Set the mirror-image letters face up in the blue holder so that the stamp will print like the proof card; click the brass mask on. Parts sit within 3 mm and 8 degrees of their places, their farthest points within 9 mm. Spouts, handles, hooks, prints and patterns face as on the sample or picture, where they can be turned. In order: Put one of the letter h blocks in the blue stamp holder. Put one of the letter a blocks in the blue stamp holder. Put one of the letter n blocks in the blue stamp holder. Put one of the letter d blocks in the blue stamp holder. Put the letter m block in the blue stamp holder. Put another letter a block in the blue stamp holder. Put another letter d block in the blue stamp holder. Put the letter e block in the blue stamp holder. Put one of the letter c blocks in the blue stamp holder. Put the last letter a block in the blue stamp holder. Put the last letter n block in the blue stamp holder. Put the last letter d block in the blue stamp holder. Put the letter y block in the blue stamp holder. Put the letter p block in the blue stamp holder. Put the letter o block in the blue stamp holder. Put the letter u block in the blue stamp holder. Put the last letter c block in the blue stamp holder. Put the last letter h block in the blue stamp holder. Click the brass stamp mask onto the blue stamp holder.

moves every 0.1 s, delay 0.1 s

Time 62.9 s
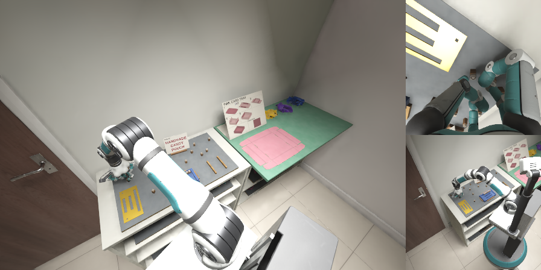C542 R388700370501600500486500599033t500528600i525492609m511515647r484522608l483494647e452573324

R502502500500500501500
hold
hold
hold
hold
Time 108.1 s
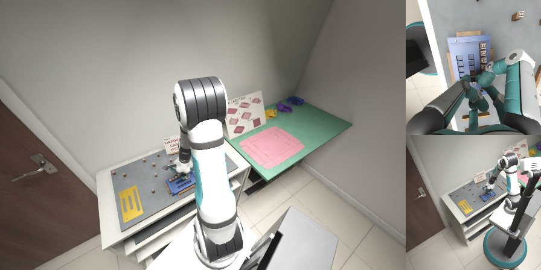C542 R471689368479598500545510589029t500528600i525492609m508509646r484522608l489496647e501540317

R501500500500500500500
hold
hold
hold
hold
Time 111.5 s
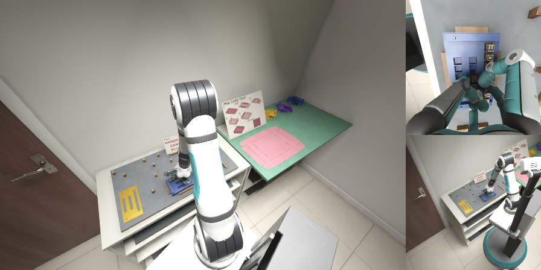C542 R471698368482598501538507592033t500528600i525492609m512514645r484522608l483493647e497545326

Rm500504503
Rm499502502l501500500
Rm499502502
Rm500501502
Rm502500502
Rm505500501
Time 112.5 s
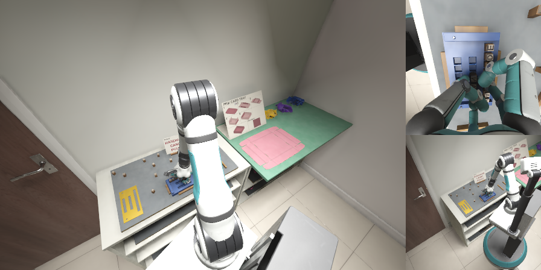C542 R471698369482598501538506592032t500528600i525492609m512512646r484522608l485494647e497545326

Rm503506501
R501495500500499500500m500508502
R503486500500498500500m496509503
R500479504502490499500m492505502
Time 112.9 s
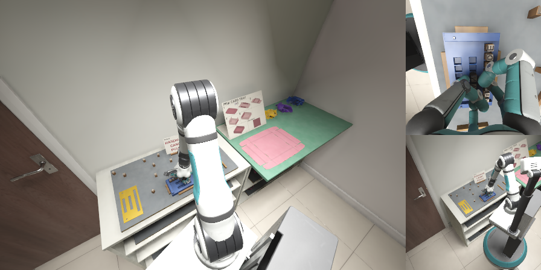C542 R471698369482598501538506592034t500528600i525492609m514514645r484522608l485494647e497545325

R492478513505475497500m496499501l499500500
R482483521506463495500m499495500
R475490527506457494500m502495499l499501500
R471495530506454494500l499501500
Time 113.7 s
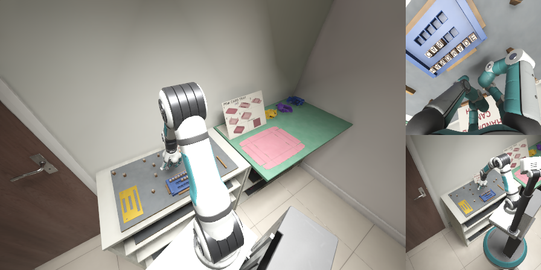C542 R453689388494600502435495575033t500528600i525492609m511515647r484522608l483494647e487550329

R470500530502454494500
R471500530502454494500
R471499530501453494500
R471499530500453494500
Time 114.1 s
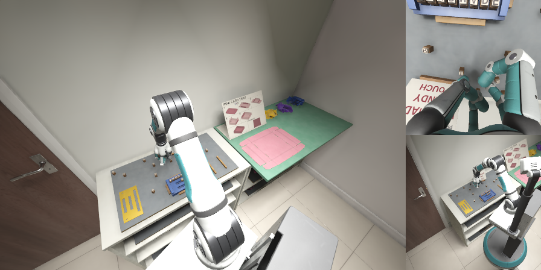C542 R440689401502600503401501516033t500528600i525492609m511515647r484522608l483494647e479560336

R470500530499453494500
R472504530498454494500
R474510528497455494500
R481516523497459495500
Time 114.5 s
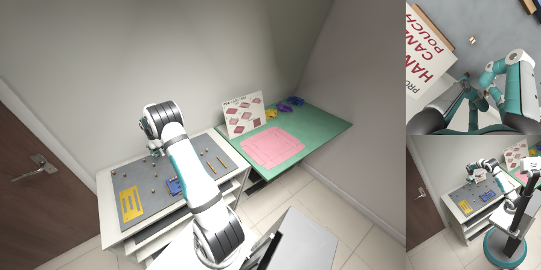C542 R429689413508600503410509457033t500528600i525492609m511515647r484522608l483494647e472570341

R491521514498468496500
R499521506499479497500
R501517501500490499500
R501510500
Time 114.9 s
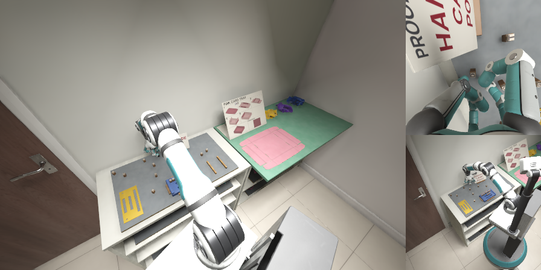C542 R424699420514599504443511419033t500528600i525492609m511515647r484522608l483494647e466584346

R502504499
hold
R501499500
hold
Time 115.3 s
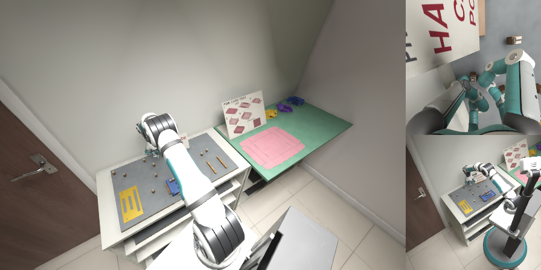C542 R425701420513599505443511418033t500528600i525492609m511515647r484522608l483494647e466584346

hold
hold
Rm495493498l508503498
hold
Rm495493498l508503497
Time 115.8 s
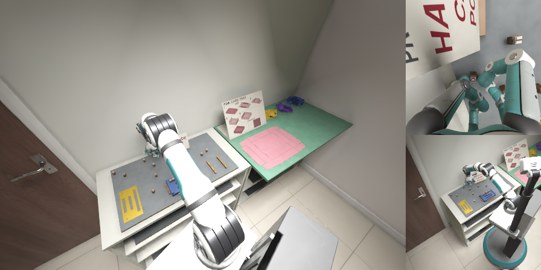C542 R425701420513599505443511419031t500528600i525492609m509512646r484522608l486495646e466584346

Rm494493496l509503496
Rm493492495l510504495
hold
Rl508505495
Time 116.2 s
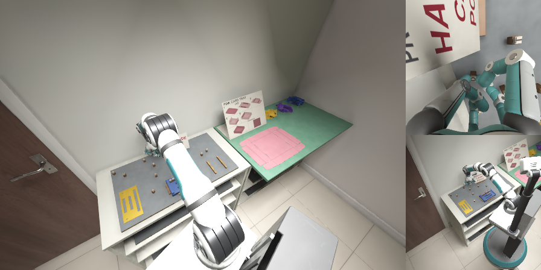C542 R425701420513599505443511419028t500528600i525492609m508508646r484522608l489495646e466584346

hold
hold
R501490499500504500500
R502480498500510501500
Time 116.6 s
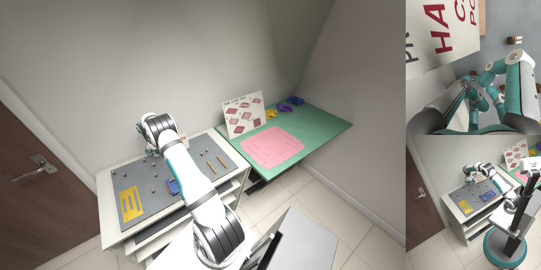C542 R425700420513599504441511420028t500528600i525492609m508508646r484522608l489495646e467584346

R505471495502523503500
R510469489503535505500
R518475479502543505500
R525484471501547505500
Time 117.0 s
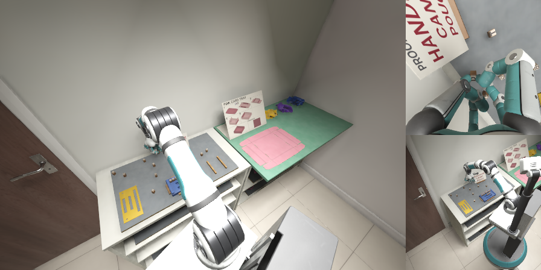C542 R427689417509599503416510447028t500528600i525492609m508508646r484522608l489495646e470575343

R527493467501548504500
R528497466501548504500
R528499466500548504500
R528499466499549504500
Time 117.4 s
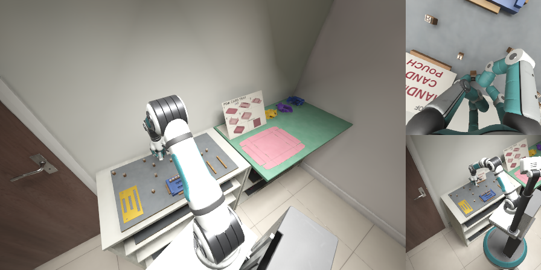C542 R440687401503600500403503524028t500528600i525492609m508508646r484522608l489495646e479558335

R528499465498549503500
R529499465497548503500
R529499466497548503500
R528499466496548502500
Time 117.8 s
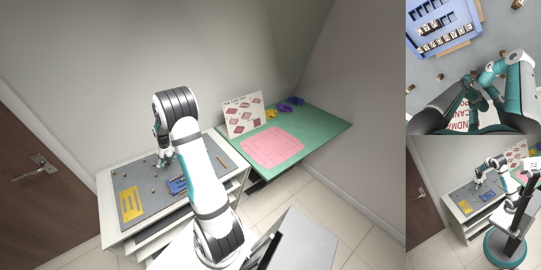C542 R451687386497600497443501582028t500528600i525492609m508508646r484522608l489495646e487549327

R528499466495548502500
R527500466495548501500
R526501469494544501500
R523503472494539501500
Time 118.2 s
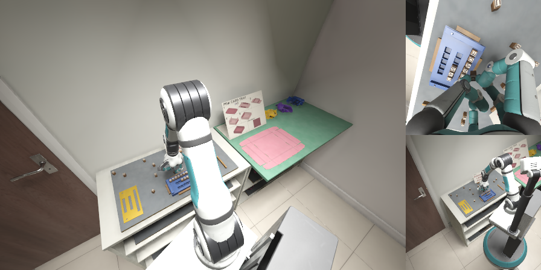C542 R462687372491599494508507599028t500528600i525492609m508508646r484522608l489495646e494543321

R516506481496529500500
R509508489497518500500
R504506496498508500500
R502502499
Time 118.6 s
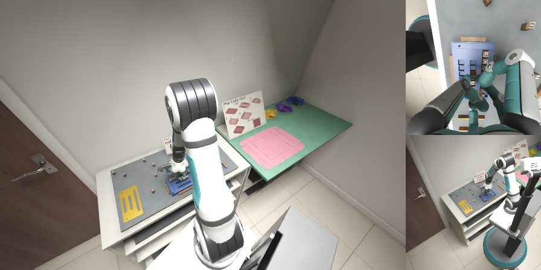C542 R467690367489599492538512592028t500528600i525492609m508508646r484522608l489495646e496542320

R501500500500500500500
R501499499
hold
hold
hold
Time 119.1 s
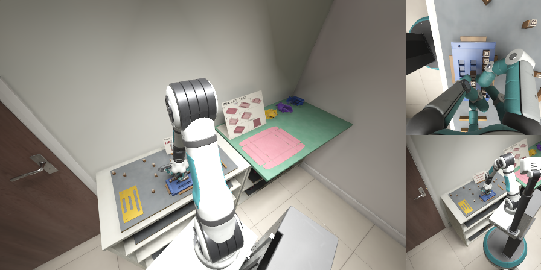C542 R467690367489599492538512592028t500528600i525492609m508508646r484522608l489495646e496542320

R500506499501501500500
R500512499501502500500
R501513499
R501511500
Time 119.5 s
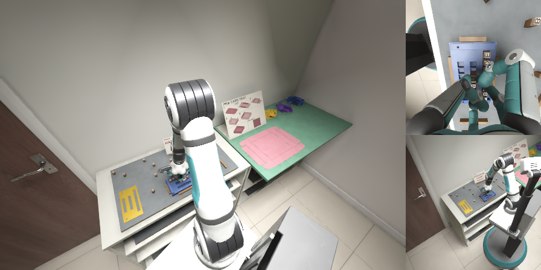C542 R467694366489599493540511591028t500528600i525492609m508508646r484522608l489495646e495544323

R501508500
R501507499
R501506499
R501506500
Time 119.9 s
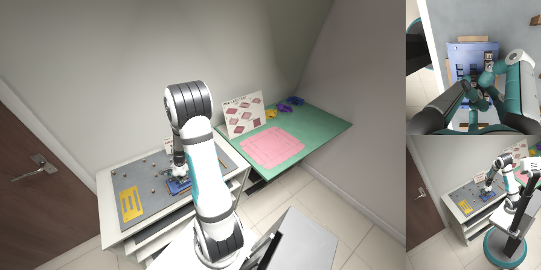C542 R467697366489599493540511591028t500528600i525492609m508508646r484522608l489495646e493546326

hold
hold
hold
hold
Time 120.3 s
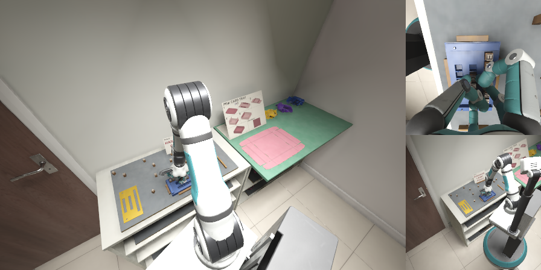C542 R467698367489599493540511591028t500528600i525492609m508508646r484522608l489495646e493547327

hold
Rm504505500l494498500
hold
Rl494498500
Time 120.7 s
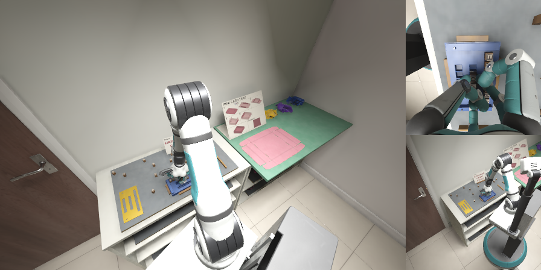C542 R467698367489599493540511591029t500528600i525492609m509509645r484522608l488495646e493547327

Rm503505500l494498500
Rm504506501l498499500
Rm504508502
Rm506510504l501500500
